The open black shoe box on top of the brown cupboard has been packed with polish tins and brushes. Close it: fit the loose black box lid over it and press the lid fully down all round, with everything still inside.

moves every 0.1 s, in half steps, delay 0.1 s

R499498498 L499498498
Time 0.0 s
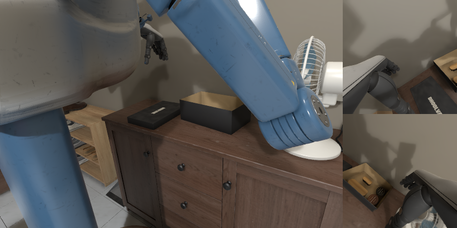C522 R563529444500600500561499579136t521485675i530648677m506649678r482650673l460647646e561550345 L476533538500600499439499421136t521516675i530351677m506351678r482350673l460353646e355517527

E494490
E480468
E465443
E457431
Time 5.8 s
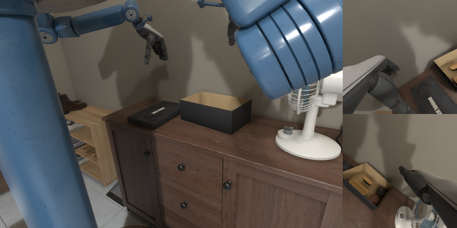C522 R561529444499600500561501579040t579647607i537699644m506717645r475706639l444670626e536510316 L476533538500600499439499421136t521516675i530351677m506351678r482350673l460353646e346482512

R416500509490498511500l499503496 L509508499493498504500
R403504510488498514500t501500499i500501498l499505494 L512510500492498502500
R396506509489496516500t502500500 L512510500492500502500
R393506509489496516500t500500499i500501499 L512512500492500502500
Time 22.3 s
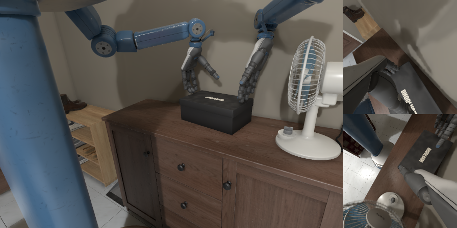C522 R598554444535566434436569534042t579647605i538704637m506718644r475706639l443675620e589467370 L538566506541587472561451438136t521516675i530352677m505351678r482350673l460353646e420502493

R496514498 L495516499
R495516496m499500500 L495516499
R497520495 L497518499
R498522497m498503497 L499520498m500496500
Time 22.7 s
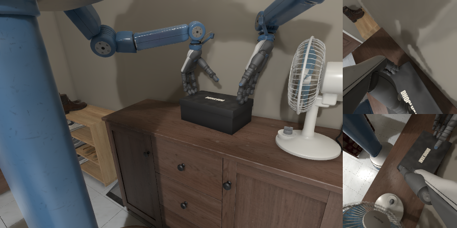C522 R597556444533569435435566536041t579647605i538704637m508715648r475706639l443675620e589467370 L538568506541587473561452437136t521516675i530352677m506355678r482350673l460353646e420502493

R496522498492498495500m497504496 L501522497m500494500
Rm495504495 L501522497m499493500
Rm494503496 Lm499491500r500498500
R492516495m493504495
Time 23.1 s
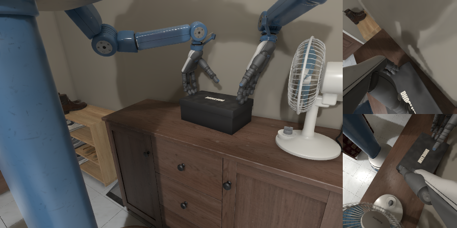C522 R598558444531571437433563539040t579647605i538704637m510713650r475706639l443675620e589467370 L538569506538589474563454437136t521516675i530352677m506356677r482351673l460353646e423501492

Rm492507492 Lm500489500
Rm492508490 Lr501498500
Rm491508490 L496522498m500488500r501497499
R493516497m491509488 L496526498m500487500
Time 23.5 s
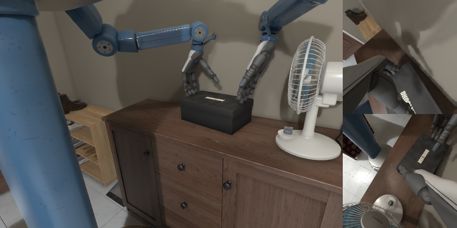C522 R598558444531572437432563539040t579647605i538704637m509714649r475706639l443675620e589467369 L538569506538589474563455437136t521516675i530352677m506355677r482351673l460353646e423501492

Rm491510488 Lm500486500
Rm491510488 L496526498m500485500
Rm490510488 Lm500484500
Lm500482500
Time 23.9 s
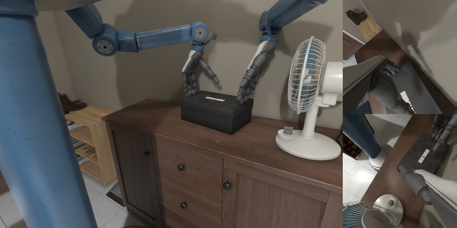C522 R598558444531572437432563538041t579647605i538704637m508715647r475706639l443675620e589467369 L538569506538589475564456437136t521516675i530352677m506356678r483350672l460353646e423501492

Rm489508489 Lm500481499
R489508502m489509489 L495518496m500480499
R491496501m489508489 L495506496m500479498r500501501
R493474500m490508490 L493484497m500479497
R496448500m493505493 L491458501r500502500e479498512
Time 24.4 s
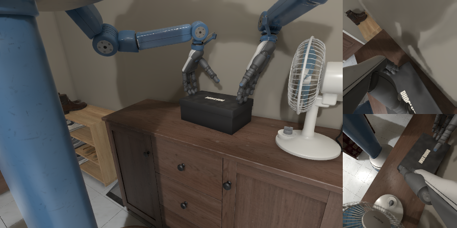C522 R598557443532570436433564536044t579647606i538704637m501722639r475706639l443675620e589467370 L539568506538589474563454437136t521516675i530352677m506351679r483349673l460353646e422502492

R494424494m504499503 L487430501m500487497e482484532
R493414485m508495508 L484410496m500509501e487468548
R497414472m508494508 L475410494m500514502e487468545
R501420462 L472414492m500514502e488478531
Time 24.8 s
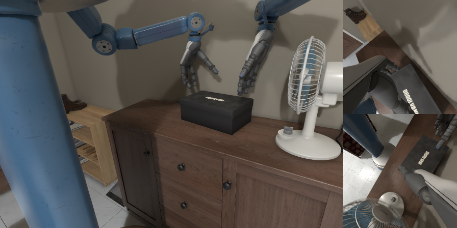C522 R597541442535567435435568534044t579647605i538704637m504721642r475706639l443675620e593460365 L536553506542587473562451438136t521516675i530352677m506340677r483351672l460353646e418498500

R502436461m502498502 L467430496e486488520
R502450468 L471448499m500503500e486490515
R500470481 L478472502
L489488502
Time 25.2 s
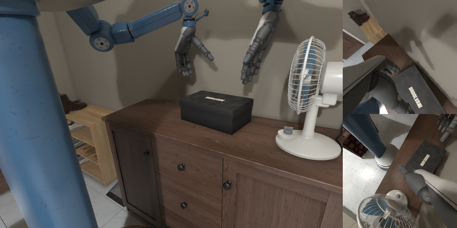C522 R598529434536567435435568535042t579647606i538704637m507718645r475706639l443675620e596455358 L531540505542587473561451438136t521516675i530352677m506350678r483350672l460353646e414496503

R496498500
hold
hold
hold
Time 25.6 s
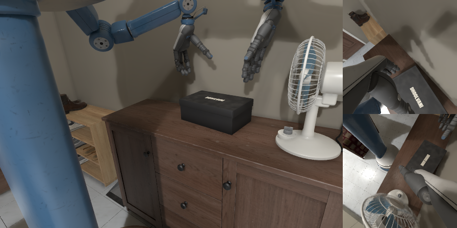C522 R598528435535566434435568534042t579647605i538704637m507718645r475706639l443675620e596455358 L530540505542587472561451438136t521516675i530352677m506351678r483350672l460353646e414496504

hold
R492498498 L495500499
R493498500
hold
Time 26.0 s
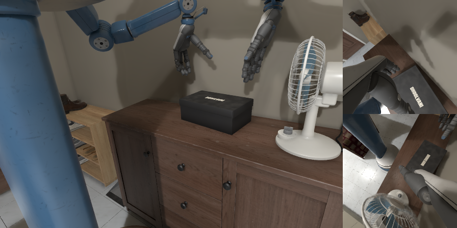C522 R598528434535566434435568534042t579647605i538704637m507718645r475706639l443675620e596455358 L530540505542587472561451438136t521516675i530352677m506351678r483350672l460353646e414496504

hold
hold
hold
hold
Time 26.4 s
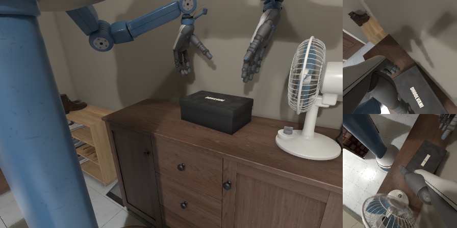C522 R598528434535566434435568534042t579647605i538704637m507718645r475706639l443675620e596455358 L530540505542587472561451438136t521516675i530352677m506351678r483350672l460353646e414496504

hold
hold
hold
hold
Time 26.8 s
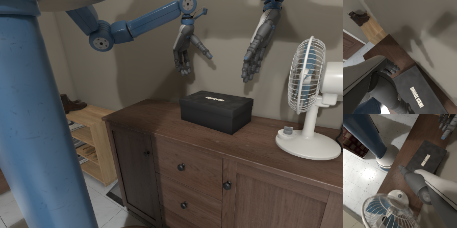C522 R598528434535566434435568534042t579647605i538704637m507718645r475706639l443675620e596455358 L530540505542587472561451438136t521516675i530352677m506351678r483350672l460353646e414496504

hold
hold
hold
hold
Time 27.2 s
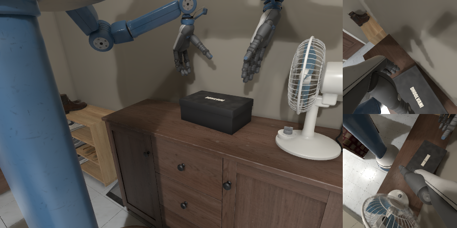C522 R598528434535566434435568534042t579647605i538704637m507718645r475706639l443675620e596455358 L530540505542587472561451438136t521516675i530352677m506351678r483350672l460353646e414496504

done
